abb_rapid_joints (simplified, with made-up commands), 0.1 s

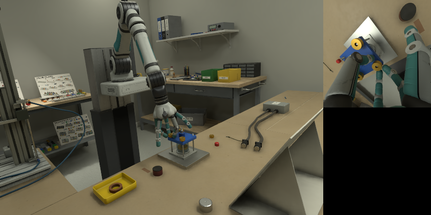R joints 20 39 108 18 29 153, 572 -148 114, 13 11 -98, -98 15 -12, 30, tips 0 -24 147, 95 -31 142, 12 18 146, -8 22 146, -95 -31 142. Torso joints 741. Camera 1165 -802 465, -68 70 -25, 73 68 -8
MoveAbsJ [20.3,39.0,107.5,17.8,29.5,153.0], v10, fine, tool0;
g_MoveTo 30.3;
Set_thumb [0.0,-24.2,147.3];
Set_index [95.0,-31.0,142.2];
Set_middle [12.3,18.5,146.1];
Set_ring [-7.7,21.7,146.1];
Set_little [-95.1,-30.9,141.8];
Set_torso [741.3];

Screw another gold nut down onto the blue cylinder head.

MoveAbsJ [20.3,38.3,107.7,17.6,30.0,153.1], v30, fine, tool0;
g_MoveTo 32.1;
Set_thumb [0.0,-23.9,146.3];
Set_index [107.2,-34.9,134.2];
Set_middle [13.9,19.9,146.1];
Set_ring [-12.6,20.2,146.2];
Set_little [-107.2,-34.9,133.7];
